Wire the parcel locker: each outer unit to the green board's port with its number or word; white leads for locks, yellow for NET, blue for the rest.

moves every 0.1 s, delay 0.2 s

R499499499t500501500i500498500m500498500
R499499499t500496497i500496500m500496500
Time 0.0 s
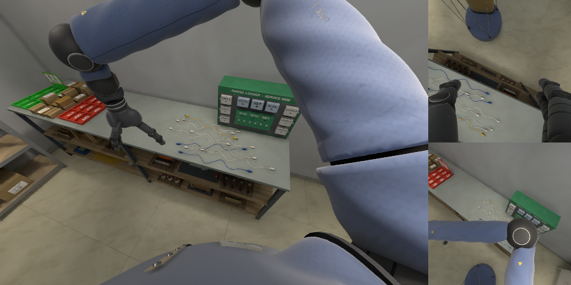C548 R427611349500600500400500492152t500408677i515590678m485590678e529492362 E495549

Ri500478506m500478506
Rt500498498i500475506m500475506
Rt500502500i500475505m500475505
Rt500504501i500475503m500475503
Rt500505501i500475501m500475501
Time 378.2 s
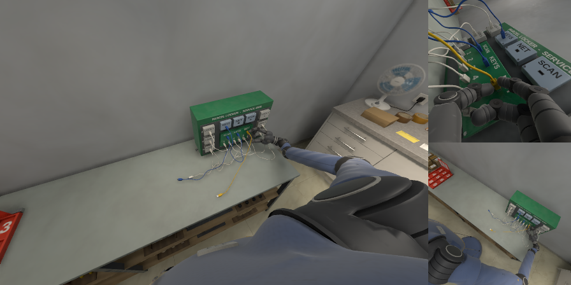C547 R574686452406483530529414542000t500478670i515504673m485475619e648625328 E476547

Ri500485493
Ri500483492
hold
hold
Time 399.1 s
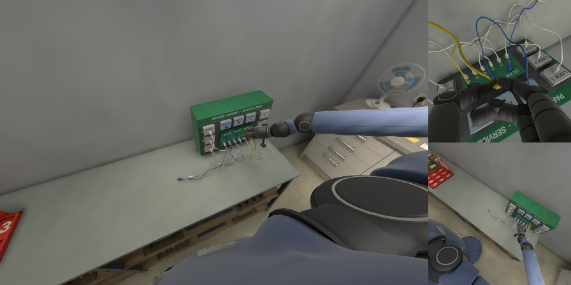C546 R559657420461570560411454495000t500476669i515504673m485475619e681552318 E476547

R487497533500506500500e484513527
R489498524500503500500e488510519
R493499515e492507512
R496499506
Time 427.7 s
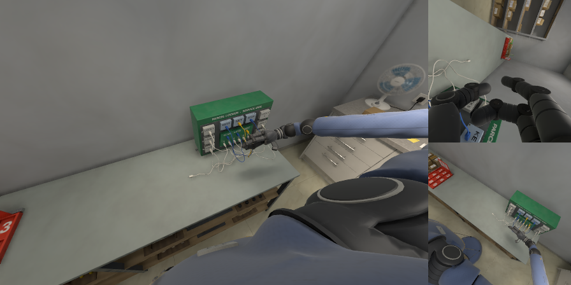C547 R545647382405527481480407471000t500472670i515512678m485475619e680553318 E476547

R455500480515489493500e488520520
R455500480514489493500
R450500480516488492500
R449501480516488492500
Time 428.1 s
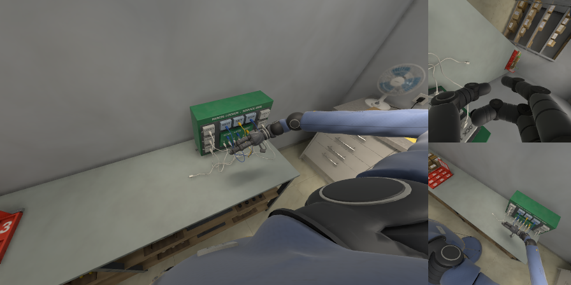C547 R527648373413541474478418447000t500472670i515512678m485475619e675563326 E476547

R454504484515489493500
R454506486515489494500
R455510488515490494500
R456515491515490494500
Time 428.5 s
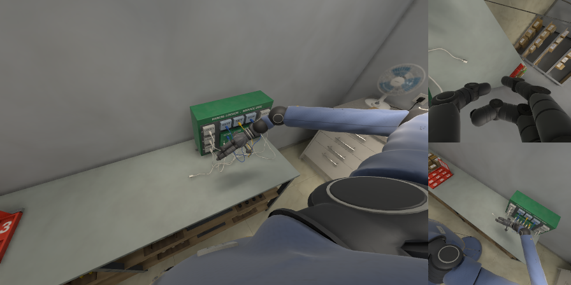C547 R506650365422556471482435426000t500472670i515512678m485475619e664575340 E476547

R459521494514490493500
R462527498513490494500
R466533502511492495500e460524527
R470539505509494496500
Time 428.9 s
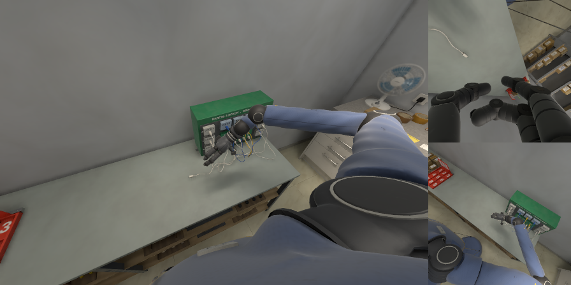C547 R491657363431567472488451414000t500472670i515512678m485475619e652585351 E476547

R474543508506497497500
R478546510504499498500
R482547513
R486549515
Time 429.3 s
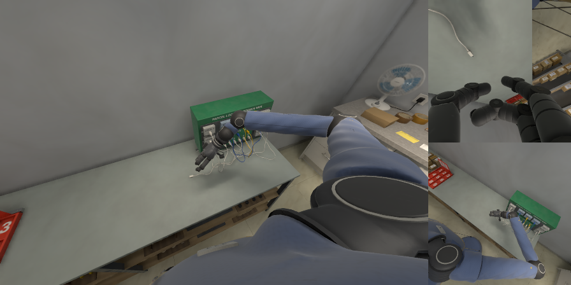C547 R478674365437573474495463407000t500472670i515512678m485475619e636597360 E476547

R488550517
R490549517e481520502
R492544514
R494536513
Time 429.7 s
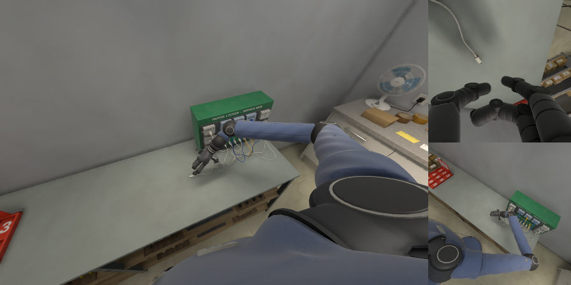C547 R471697373438574474495464407000t500472670i515512678m485475619e623610362 E476547

R496526509
R497516506
R498507502
hold
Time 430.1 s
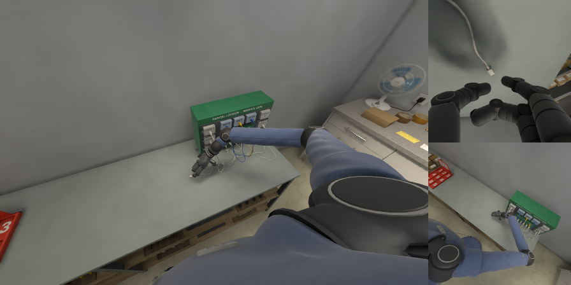C547 R469712378438574475495464407000t500472670i515512678m485475619e619615362 E476547

hold
hold
R497502498500499500500
R495506497
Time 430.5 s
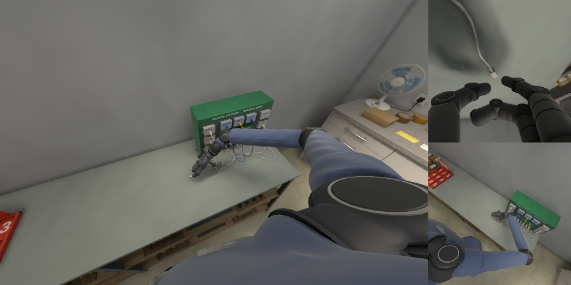C547 R468713379438574475495465407000t500472670i515512678m485475619e618615362 E476547

R493511496500498500500
R493514496500498500500
R495514497
R499512498
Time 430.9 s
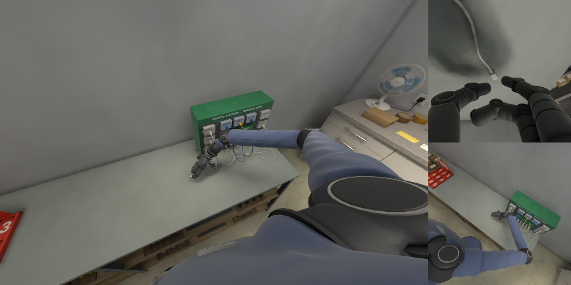C547 R466717378438574474497464407000t500472670i515512678m485475619e615618363 E476547

R501508499
R500504498
R499501498
hold
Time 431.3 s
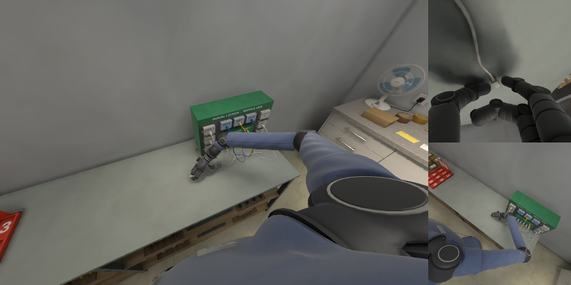C547 R466722378438574473497464407000t500472670i515512678m485475619e614620362 E476547

hold
hold
Rt500508499i500485492
hold
Ri500486492
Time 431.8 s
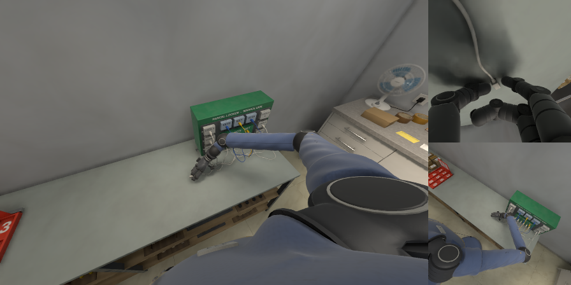C547 R466722377438574473497464407000t500472670i515512678m485475619e614620362 E476547

Rt500506497i500487491
Rt500509495i500484490
Ri500484490
Rt500511495
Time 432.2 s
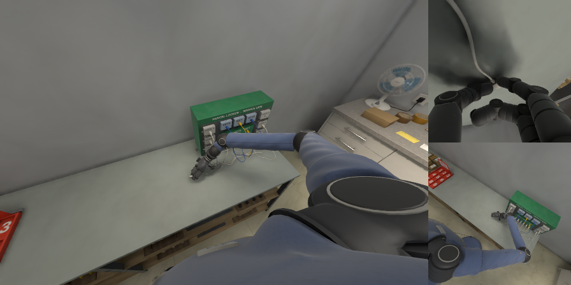C547 R466722377438574473497464407000t500476669i515503672m485475619e614620362 E476547

Rt500512494
Rt500514494
hold
hold
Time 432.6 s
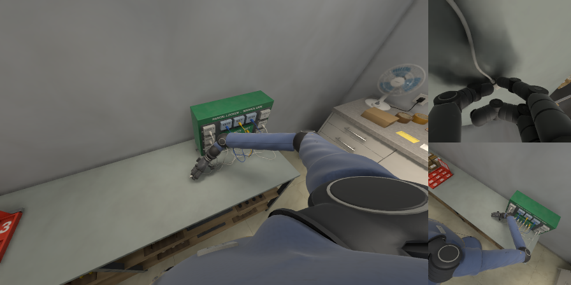C547 R466722377438574473497464407000t500477668i515503672m485475619e614620362 E476547

R501493497
R502486494
R503476491
R504467488
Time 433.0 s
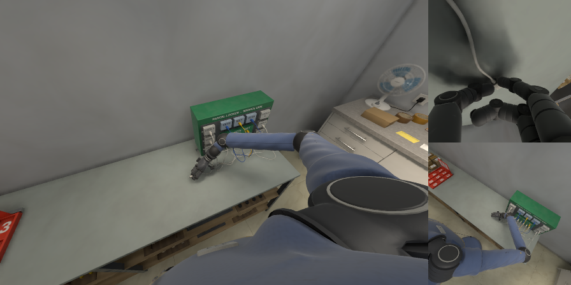C547 R466720377438574473497464407000t500479668i515504673m485475619e615619362 E476547

R505457487e515480503
R505450486
R505447486499499500500
R505448486
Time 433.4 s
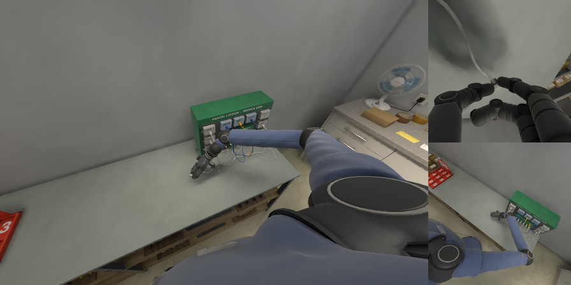C547 R468706372438574474497465407000t500479668i515504673m485475619e622611363 E476547

R505447487
R506448486
R509449485500501500500
R514453484499503500500e524475495
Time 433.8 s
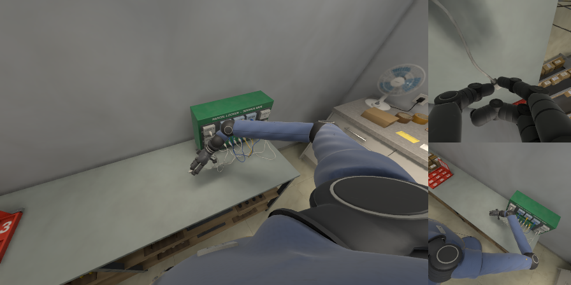C547 R471684367439574474497464407000t500479668i515504673m485475619e628603363 E476547

R521460480499505500500
R528469478499506500500
R535483476499508500500
R540495476499510500500
